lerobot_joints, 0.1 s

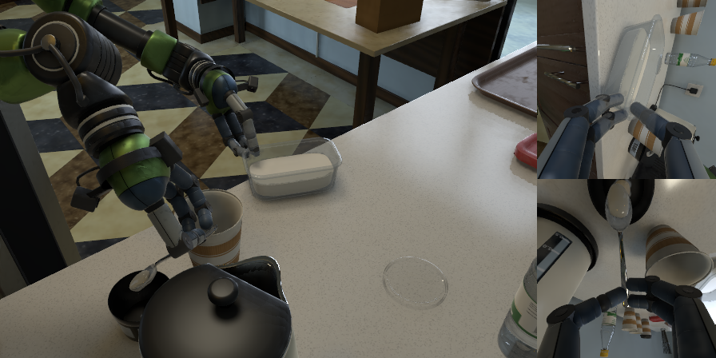R joints -6 -28 126 -43 -67 -84, 405 -252 138, 48 6 -88, -27 96 -8, 0, tips 0 -8 129, 12 8 131, -12 8 130. L joints -4 -23 87 121 -54 50, 406 42 59, 56 -62 -55, 37 -40 84, 5, tips 0 14 146, 12 -12 147, -12 -5 146. Torso joints 836. Camera 544 -625 534, -12 77 -63, 99 14 -2
{"right_j1.pos": -6.5, "right_j2.pos": -28.2, "right_j3.pos": 125.8, "right_j4.pos": -42.7, "right_j5.pos": -67.3, "right_j6.pos": -83.8, "right_grip.pos": 0, "right_thumb_x.pos": 0.0, "right_thumb_y.pos": -8.3, "right_thumb_z.pos": 129.1, "right_index_x.pos": 11.5, "right_index_y.pos": 7.8, "right_index_z.pos": 130.8, "right_middle_x.pos": -11.5, "right_middle_y.pos": 7.9, "right_middle_z.pos": 130.3, "left_j1.pos": -3.6, "left_j2.pos": -23.4, "left_j3.pos": 86.9, "left_j4.pos": 121.5, "left_j5.pos": -54.3, "left_j6.pos": 50.5, "left_grip.pos": 4, "left_thumb_x.pos": 0.0, "left_thumb_y.pos": 13.6, "left_thumb_z.pos": 146.0, "left_index_x.pos": 11.5, "left_index_y.pos": -12.2, "left_index_z.pos": 146.8, "left_middle_x.pos": -11.5, "left_middle_y.pos": -4.7, "left_middle_z.pos": 145.6, "t1.pos": 836.2}

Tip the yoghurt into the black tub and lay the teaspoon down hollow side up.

{"right_j1.pos": -7.8, "right_j2.pos": -33.6, "right_j3.pos": 124.9, "right_j4.pos": -51.1, "right_j5.pos": -59.9, "right_j6.pos": -66.4, "right_grip.pos": 0, "right_thumb_x.pos": 0.0, "right_thumb_y.pos": -3.8, "right_thumb_z.pos": 125.9, "right_index_x.pos": 11.5, "right_index_y.pos": 4.5, "right_index_z.pos": 128.6, "right_middle_x.pos": -11.5, "right_middle_y.pos": 4.6, "right_middle_z.pos": 128.8, "left_j1.pos": -3.8, "left_j2.pos": -23.3, "left_j3.pos": 86.6, "left_j4.pos": 121.6, "left_j5.pos": -54.3, "left_j6.pos": 50.3, "left_grip.pos": 0, "left_thumb_x.pos": 0.0, "left_thumb_y.pos": 7.1, "left_thumb_z.pos": 143.8, "left_index_x.pos": 11.5, "left_index_y.pos": -9.8, "left_index_z.pos": 146.2, "left_middle_x.pos": -11.5, "left_middle_y.pos": -4.8, "left_middle_z.pos": 145.4, "t1.pos": 836.1}
